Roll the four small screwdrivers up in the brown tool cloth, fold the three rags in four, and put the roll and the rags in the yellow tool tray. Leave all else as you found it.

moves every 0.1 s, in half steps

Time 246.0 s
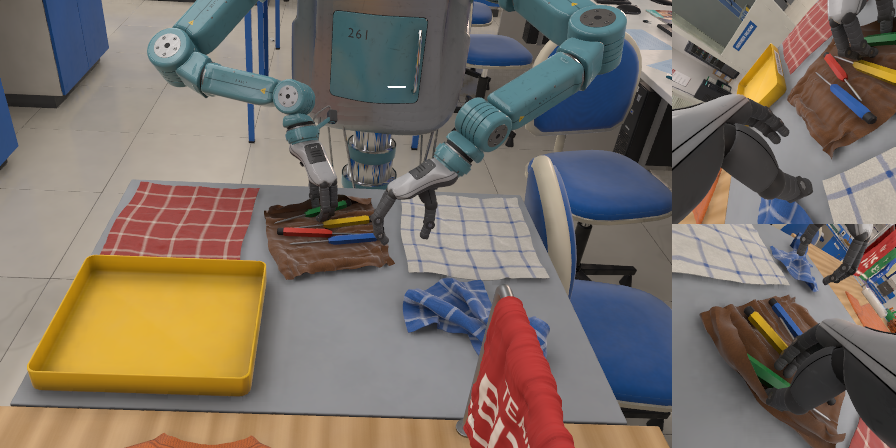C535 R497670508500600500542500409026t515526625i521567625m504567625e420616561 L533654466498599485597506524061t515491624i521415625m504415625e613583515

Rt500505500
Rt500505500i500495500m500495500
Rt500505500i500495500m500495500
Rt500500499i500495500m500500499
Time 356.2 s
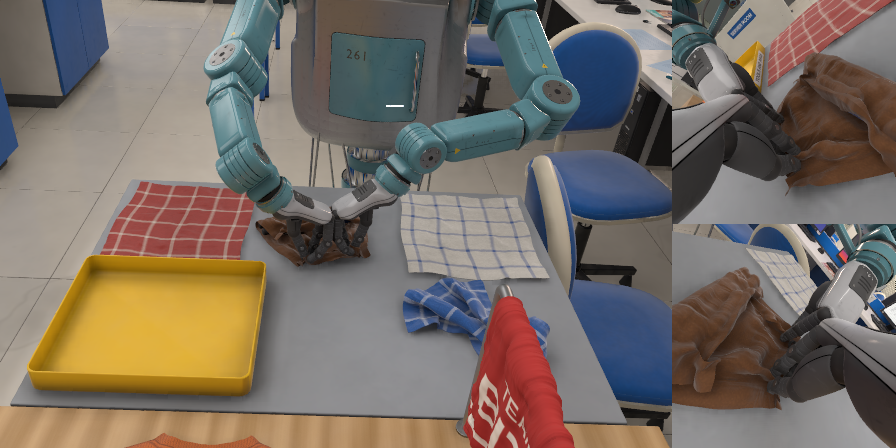C535 R493669470503600501598497521000t515538625i523550626m504547626e455609529 L511669477497600499594504533000t514464625i523453625m504453626e600615515

R501488504 L496488503e497486494
R503490504 L498490502
R503492504 L498492502
hold
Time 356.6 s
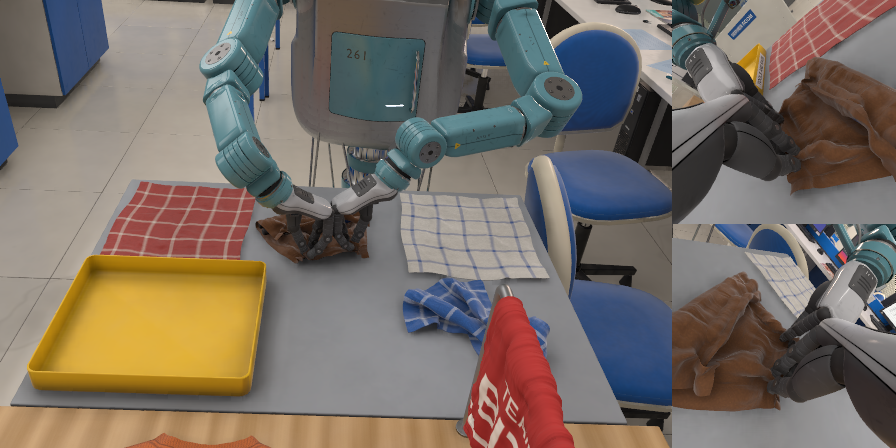C535 R493667471503600501598497521000t515538625i523550626m504547626e453609529 L510667478497600499594504533000t514464625i523453625m504453626e600613515

R502498502 L498496500
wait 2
R502500502
hold
R501498504498498500500 L498496502500500498500
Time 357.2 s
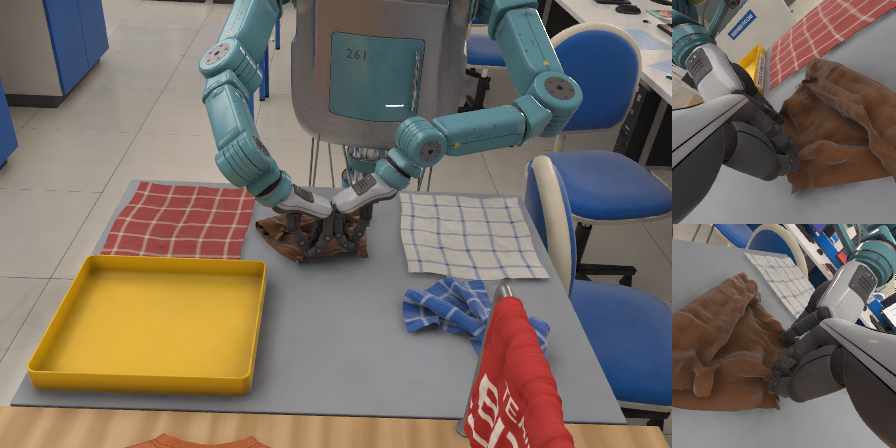C535 R493666471503600501598497521000t515538625i523550626m504547626e453609529 L510667478497600499594504533000t514464625i523453625m504453626e600613515

R499492506495498497500e471502508 L499490506496500501500
R496484511495498493500 L498484511493500503500
R493478516492498489500 L497480517489500506500t502483494i497508497m500505497
R492478520490498488500 L498476523487500505500t502488496i497505498m500504498
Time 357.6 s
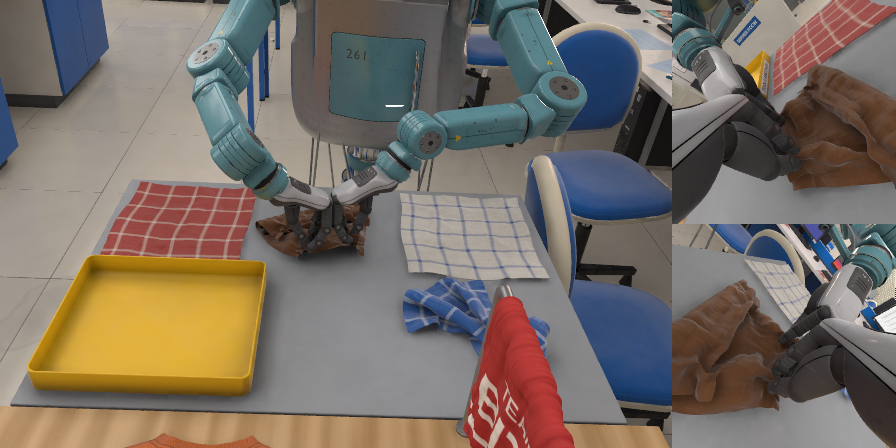C535 R493663473508600497597492522000t515538625i523550626m504547626e445611532 L510663479494600493594508532000t514464625i523453625m504453626e603613515

R490476524490498488500 L499476525484500503500t502489497i498504498m501503498
R491474526488496488500 L495476527484502501500t502489497
R492476530486496490500 L494478530484502499500
R492478532484498491500 L492478534481500498500
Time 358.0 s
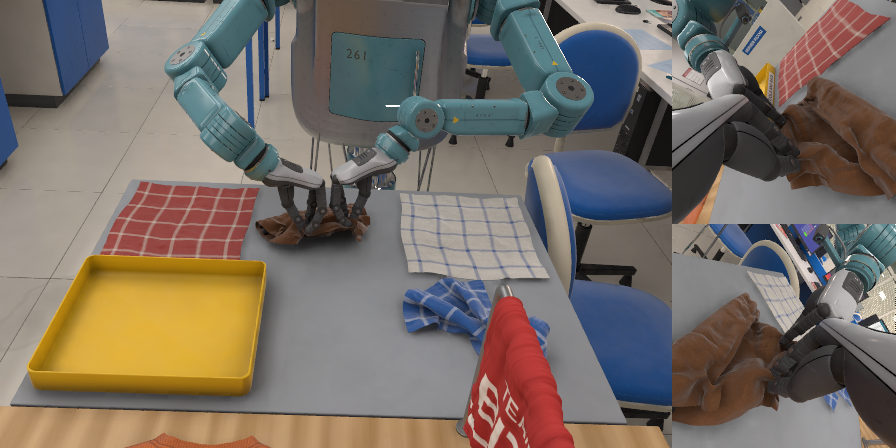C535 R491658478517598488596487525000t515538625i523550626m504547626e433614539 L509658485492598481594513530000t514464625i521453624m505452626e606614517

R490482534482498491500 L492480534481500498500
R490486534482498493500 L491486536483502497500
R491490536482496493500 L491492536483502495500
R491494538482496493500 L491494538480500494500
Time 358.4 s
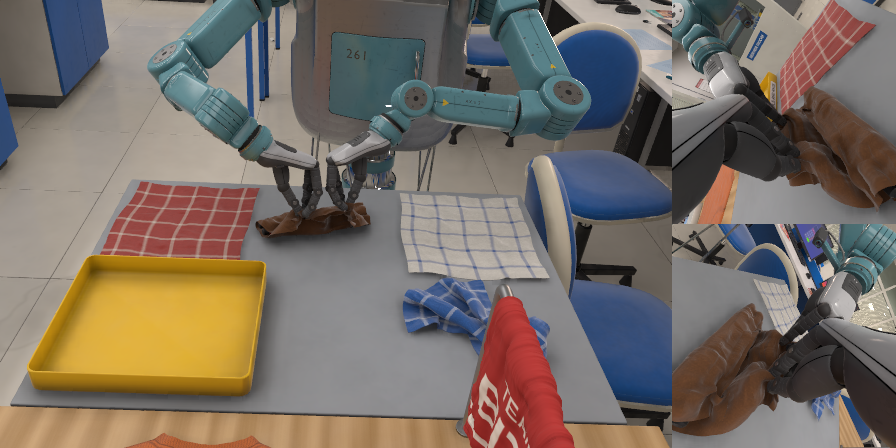C535 R489654485522594475595485529000t515538625i523550626m504547626e423618548 L507655492495595468595515528000t514464625i521453624m505452626e605616517

R489496539482496493500 L489496539480500494500
R489498539481496496500 L489498539480500494500
R491500538481496496500 L491500538482500493500e476512501
R491504536483496495500 L491504538482500493500e476512501
